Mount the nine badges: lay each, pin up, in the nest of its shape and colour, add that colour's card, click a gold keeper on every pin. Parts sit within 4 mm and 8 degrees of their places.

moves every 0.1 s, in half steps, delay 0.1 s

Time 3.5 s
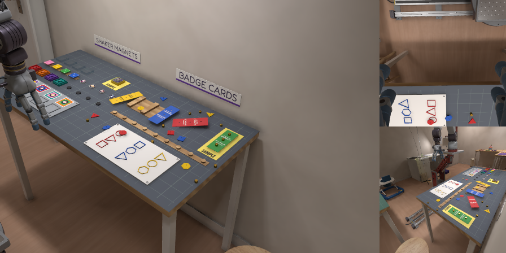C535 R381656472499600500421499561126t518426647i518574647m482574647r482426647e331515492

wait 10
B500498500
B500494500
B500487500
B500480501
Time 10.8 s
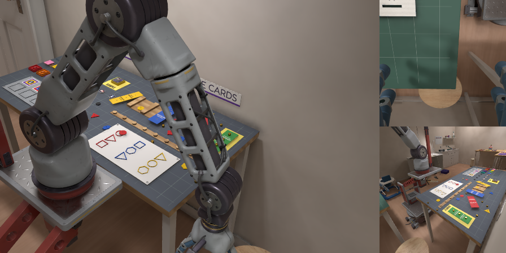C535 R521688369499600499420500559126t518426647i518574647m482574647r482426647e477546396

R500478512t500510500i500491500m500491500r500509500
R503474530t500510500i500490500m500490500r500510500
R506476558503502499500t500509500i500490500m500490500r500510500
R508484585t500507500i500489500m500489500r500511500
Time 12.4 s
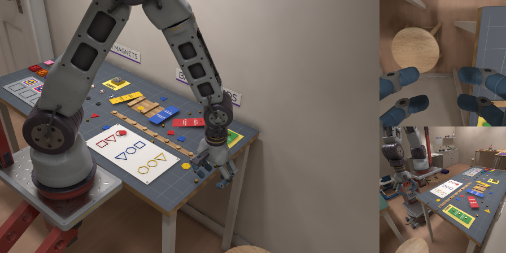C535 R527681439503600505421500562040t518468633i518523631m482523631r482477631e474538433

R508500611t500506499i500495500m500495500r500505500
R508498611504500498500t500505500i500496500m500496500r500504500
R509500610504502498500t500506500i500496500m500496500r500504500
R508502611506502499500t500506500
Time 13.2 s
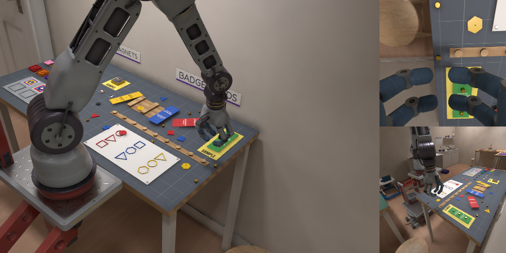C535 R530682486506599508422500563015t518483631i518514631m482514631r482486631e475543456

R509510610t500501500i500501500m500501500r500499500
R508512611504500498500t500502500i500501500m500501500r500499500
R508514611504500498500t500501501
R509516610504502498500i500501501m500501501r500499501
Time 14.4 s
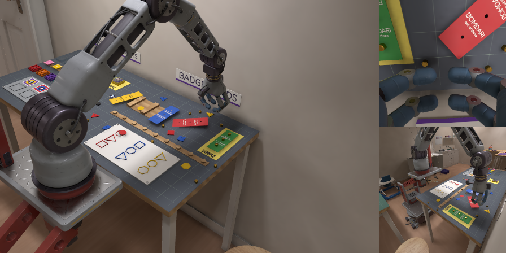C535 R535694555512598514424500565012t518486631i518514631m482514631r482486631e480570494

R506538577
R503532559
R503522537
R502510515
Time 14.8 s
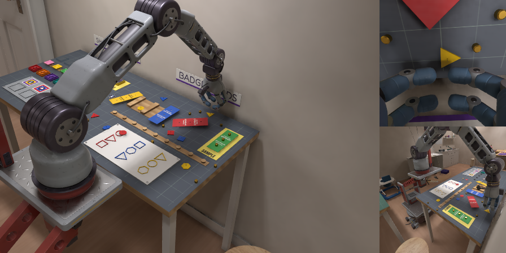C535 R536702572512598515424500565012t518486631i518514631m482514631r482486631e481584503

R501502503503500499500
hold
hold
R498526499501500498500
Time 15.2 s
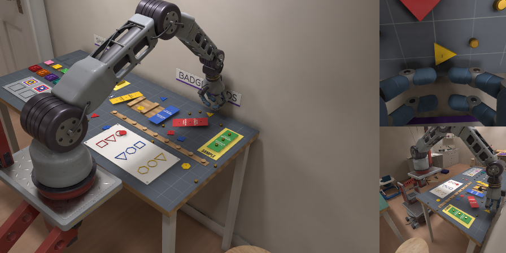C535 R537703574513598516424499565012t518486631i518514631m482514631r482486631e481585504

R496550495
R496548495501500498500
R498526499t500502500i500498500m500498500r500502500
R500512500t500505500i500495500m500495500r500505500
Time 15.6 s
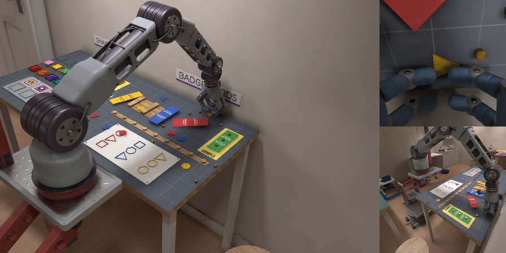C535 R536711573514598517424500565012t518486631i518514631m482514631r482486631e482589505

R500508500t500505500i500495500m500495500r500505500
Rt500504500i500495500m500495500r500505500
Rt500504500i500495500m500495500r500505500
Ri500495500m500495500r500505500
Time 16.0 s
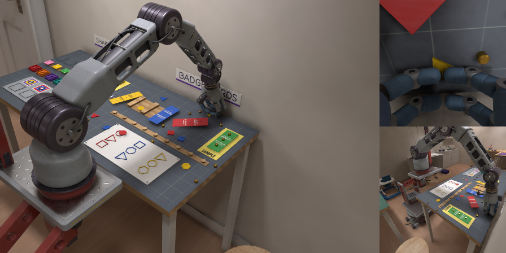C535 R536712573514598517424500565002t518491630i518509631m482509631r482491631e482590506

Rt500501500i500500499
R500500500t500501498i500495497m500495497r500505497
R500494500t500505496i500491494m500491493r500509493
R498482499t500506495i500489493m500489491r500511491
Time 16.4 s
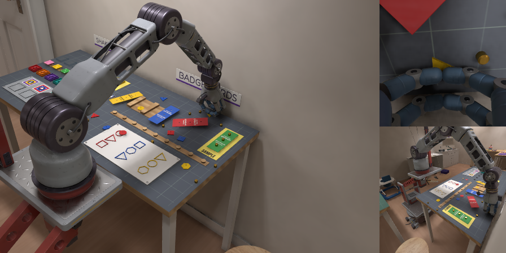C535 R536712573514598517424500565000t518493630i518506630m482506631r482494631e482590506

R495470490500504500500t500503498i500495497m500494495r500506495
R487464475500510500500t500502499i500496498m500495497r500505497
R472468450500518500500
R457476429500526500500t500503498m500494497r500506497
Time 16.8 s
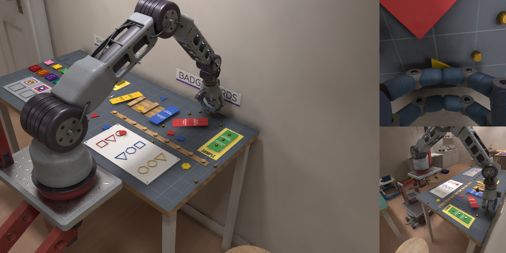C535 R534706570515598516427500568000t518493630i518506630m482506630r482494630e481584504

R448484413499532502500
R446492409499534502500
R447498408500534500500i500494497
R447500408500532500500i500495498
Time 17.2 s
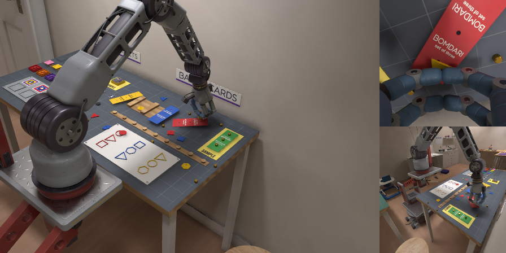C535 R524703551518598513445499583000t518493630i518506630m482506630r482494630e475570497

R447502408499532502500
R446502409499534502500
R446502409499534502500i500495497
R446500409499534502500
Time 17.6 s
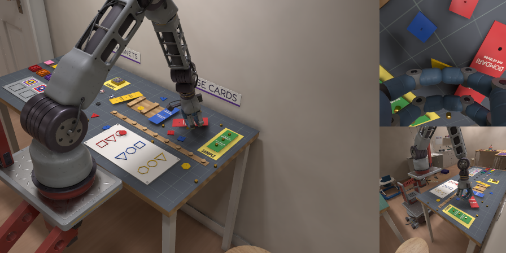C535 R512703532520598508466499594000t518493630i518505630m482506630r482494630e471560491

R446502409500532500500
R446502412498532499500
R451504420499530502500
R455508425499528502500
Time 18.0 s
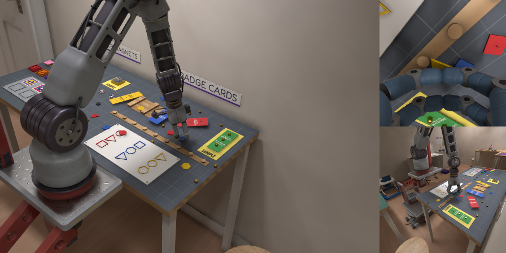C535 R501703513521598503488500599000t518493630i518505630m482506630r482494630e467554486

R457510426500528500500
R456512427500526500500
R460514435500524500500
R469518452500520500500
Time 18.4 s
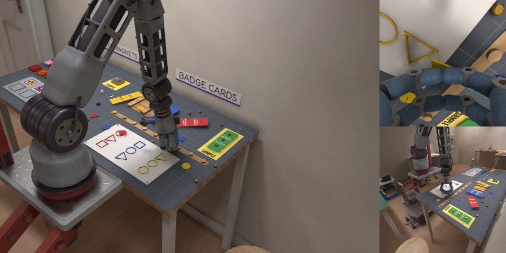C535 R492705497521598499507500600000t518493630i518505630m482506630r482494630e466551483

R480516468500514500500
R491510485
hold
hold
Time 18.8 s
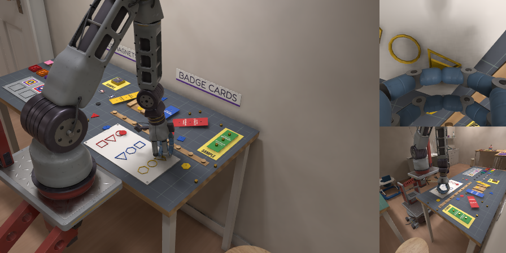C535 R488707492521598497515500599000t518493630i518505630m482506630r482494630e467552484

R500500500
R498500499499500497500
R497500498497500489500
R496502500497500482500
R497502501498500480500
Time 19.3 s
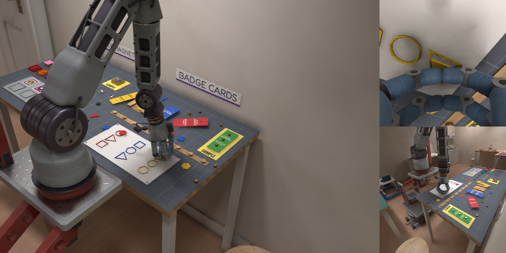C535 R488707491524597496515500599000t518493630i518505630m482506630r482494630e466552485

R497502501499500483500
R497506501499500490500
R498508499t500502499i500497498m500496498r500504498
R500506500t500501500i500499500m500499500r500501500
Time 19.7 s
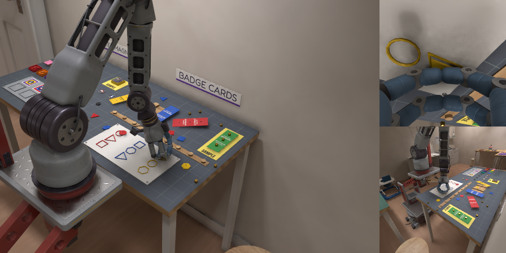C535 R488708491535594496515499599000t518493630i518505630m482506630r482494630e463555490

R500504500t500499500i500501500m500501500r500499500
hold
Rt500498500i500502500m500501499r500499499
Rt500498500i500503500m500502500r500498500
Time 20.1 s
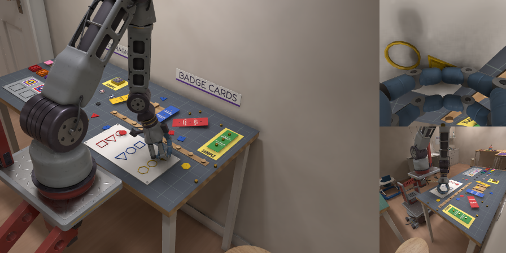C535 R488709491535593495515499599000t518492630i518506630m482507630r482493630e464556491

Rt500494500i500507500m500506500r500494500
Ri500507500
hold
R500498500
R500490500m500501500r500499500
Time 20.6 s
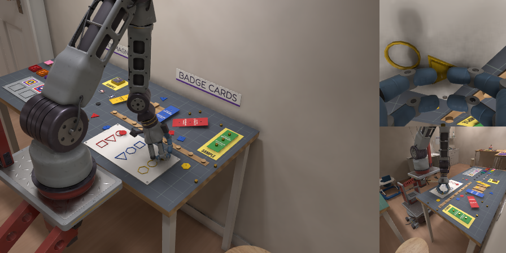C535 R488709491535593495515499599011t518486630i518513630m482513630r482487630e464556491

R502482501t500499500i500502500m500502500r500498500
R509476513498502499500t500495500i500505500m500506500r500494500
R516476527498506499500t500492500i500508500m500509500r500491500
R529478549499512502500t500490501i500510500m500510500r500490500
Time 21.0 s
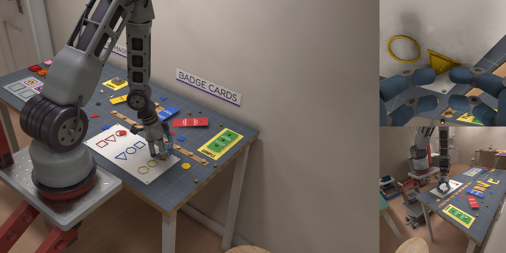C535 R489706492535593495515500599015t518484630i518516630m482515630r482485630e462553489

R540486565501516503500
R547496579501518503500
R551504581499520502500
R547512576499520502500
